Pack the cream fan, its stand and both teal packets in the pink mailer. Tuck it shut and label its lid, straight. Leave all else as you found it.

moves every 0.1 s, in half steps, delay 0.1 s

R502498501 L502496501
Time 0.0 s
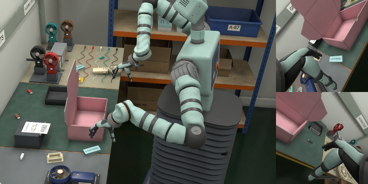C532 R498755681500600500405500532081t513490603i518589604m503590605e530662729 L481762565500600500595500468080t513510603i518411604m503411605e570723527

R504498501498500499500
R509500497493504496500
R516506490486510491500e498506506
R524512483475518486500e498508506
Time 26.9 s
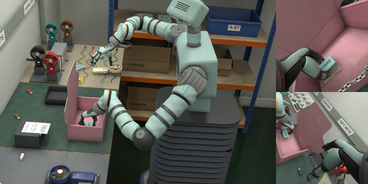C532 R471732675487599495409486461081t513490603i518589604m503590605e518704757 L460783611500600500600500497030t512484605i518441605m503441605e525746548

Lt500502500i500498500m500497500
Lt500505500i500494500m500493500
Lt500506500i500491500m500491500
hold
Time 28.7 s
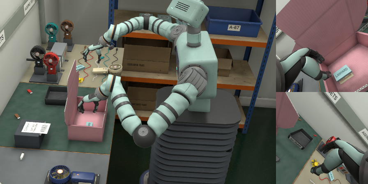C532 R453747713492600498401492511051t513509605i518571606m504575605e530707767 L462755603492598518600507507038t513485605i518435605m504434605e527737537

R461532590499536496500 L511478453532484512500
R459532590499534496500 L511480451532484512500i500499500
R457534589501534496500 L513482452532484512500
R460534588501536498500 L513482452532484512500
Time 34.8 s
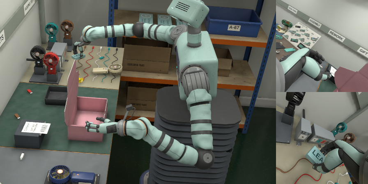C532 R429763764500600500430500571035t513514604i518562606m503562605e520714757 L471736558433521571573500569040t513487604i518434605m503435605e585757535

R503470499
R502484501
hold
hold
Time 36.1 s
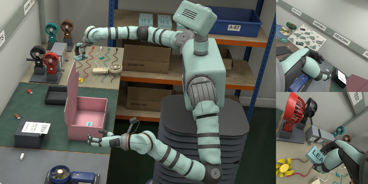C532 R436759740500600501431499572035t513514604i518562606m503562605e527713733 L476736533434520572573500568040t513487604i518434605m503435605e589757509

hold
hold
hold
hold
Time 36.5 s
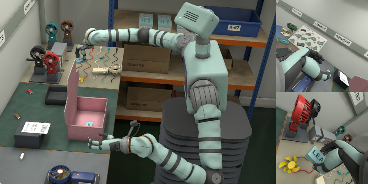C532 R436761741500600500431500572035t513514604i518562606m503562605e527713732 L475735535434522572574500568040t513487604i518434605m503435605e589757509

hold
hold
hold
hold
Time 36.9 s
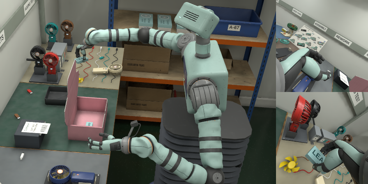C532 R436760739500600500431500572035t513514604i518562606m503562605e527713732 L476736533434521572573500568040t513487604i518434605m503435605e590757508

hold
R518496457500492500500
R533496414500484500500
R539496401500482500500
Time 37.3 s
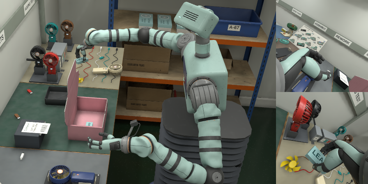C532 R438760734500600500428500569035t513514604i518562606m503562605e530713734 L476736533434521572573500568040t513487604i518434605m503435605e590757509

R540498399500480500500
R538500401498480499500
R538498401498482499500
R538498401499480497500
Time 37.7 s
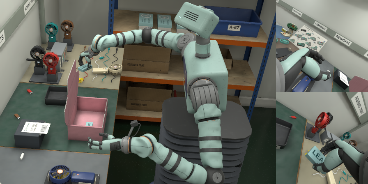C532 R447760709499600500418499557035t513514604i518562606m503562605e531715735 L476736533434521572573500568040t513487604i518434605m503435605e589757509

R536496398499480497500e485502487
R536494398500482500500
R534494399500484500500
R531494401498486499500
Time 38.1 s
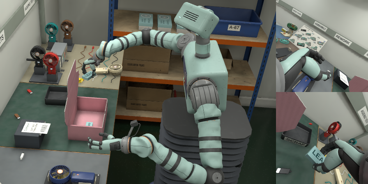C532 R454760690499600501411499546035t513514604i518562606m503562605e528716732 L476736533434521572573500568040t513487604i518434605m503435605e589757508

R527492400498486499500
R524492398498480499500
R518494397500474500500
R513496397500470500500
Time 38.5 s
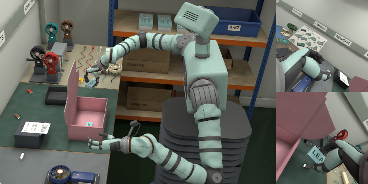C532 R459759668499600500406499534035t513514604i518562606m503562605e520719722 L476736533434521572573500568040t513487604i518434605m503435605e589757509

R508496400498466499500
R508496408498468499500
R506496422500474500500
R505496445500482500500
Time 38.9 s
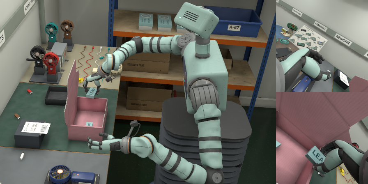C532 R461759646500600500401500511035t513514604i518562606m503562605e514721711 L476736533434521572573500568040t513487604i518434605m503435605e589757509

R504498468498488499500
R504498487
hold
hold
